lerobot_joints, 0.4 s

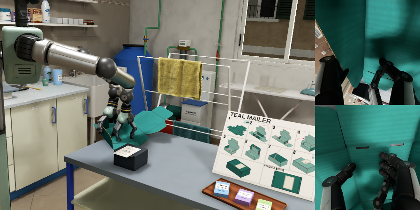R joints 78 32 -104 82 -69 -7 -39, 548 -199 20, -1 0 -100, -100 2 1, 56, tips 0 -38 145, 23 36 147, 0 36 147, -23 36 147. L joints 78 -1 -110 65 -54 21 -17, 465 -131 33, -29 -35 -89, 95 -1 -30, 56, tips 0 37 145, 23 -36 147, 0 -37 146, -23 -38 147. Torso joints 840. Base. Camera -35 -1772 639, 43 87 -25, 90 -43 5
{"right_j1.pos": 78.4, "right_j2.pos": 31.9, "right_j3.pos": -103.8, "right_j4.pos": 81.8, "right_j5.pos": -69.0, "right_j6.pos": -6.6, "right_j7.pos": -39.2, "right_grip.pos": 44, "right_thumb_x.pos": 0.0, "right_thumb_y.pos": -37.6, "right_thumb_z.pos": 145.0, "right_index_x.pos": 23.0, "right_index_y.pos": 36.2, "right_index_z.pos": 146.5, "right_middle_x.pos": 0.0, "right_middle_y.pos": 35.9, "right_middle_z.pos": 146.5, "right_ring_x.pos": -23.0, "right_ring_y.pos": 35.9, "right_ring_z.pos": 146.6, "left_j1.pos": 78.4, "left_j2.pos": -1.2, "left_j3.pos": -109.7, "left_j4.pos": 65.5, "left_j5.pos": -54.3, "left_j6.pos": 20.7, "left_j7.pos": -17.1, "left_grip.pos": 45, "left_thumb_x.pos": 0.0, "left_thumb_y.pos": 37.4, "left_thumb_z.pos": 145.1, "left_index_x.pos": 23.0, "left_index_y.pos": -36.3, "left_index_z.pos": 146.6, "left_middle_x.pos": 0.0, "left_middle_y.pos": -36.7, "left_middle_z.pos": 146.5, "left_ring_x.pos": -23.0, "left_ring_y.pos": -38.4, "left_ring_z.pos": 147.1, "t1.pos": 840.1, "forward.pos": 0.0, "left.pos": 0.0, "turn_left.pos": 0.0}

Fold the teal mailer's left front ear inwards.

{"right_j1.pos": 76.9, "right_j2.pos": 32.4, "right_j3.pos": -104.6, "right_j4.pos": 81.8, "right_j5.pos": -66.3, "right_j6.pos": -8.5, "right_j7.pos": -40.0, "right_grip.pos": 45, "right_thumb_x.pos": 0.0, "right_thumb_y.pos": -35.0, "right_thumb_z.pos": 144.9, "right_index_x.pos": 23.0, "right_index_y.pos": 31.3, "right_index_z.pos": 147.5, "right_middle_x.pos": 0.0, "right_middle_y.pos": 38.8, "right_middle_z.pos": 147.6, "right_ring_x.pos": -23.0, "right_ring_y.pos": 39.9, "right_ring_z.pos": 147.8, "left_j1.pos": 77.0, "left_j2.pos": -3.1, "left_j3.pos": -111.0, "left_j4.pos": 61.3, "left_j5.pos": -53.7, "left_j6.pos": 21.8, "left_j7.pos": -18.4, "left_grip.pos": 44, "left_thumb_x.pos": 0.0, "left_thumb_y.pos": 38.1, "left_thumb_z.pos": 145.1, "left_index_x.pos": 23.0, "left_index_y.pos": -36.5, "left_index_z.pos": 146.6, "left_middle_x.pos": 0.0, "left_middle_y.pos": -35.6, "left_middle_z.pos": 146.5, "left_ring_x.pos": -23.0, "left_ring_y.pos": -33.1, "left_ring_z.pos": 146.1, "t1.pos": 838.5, "forward.pos": 0.2, "left.pos": 0.0, "turn_left.pos": 0.0}
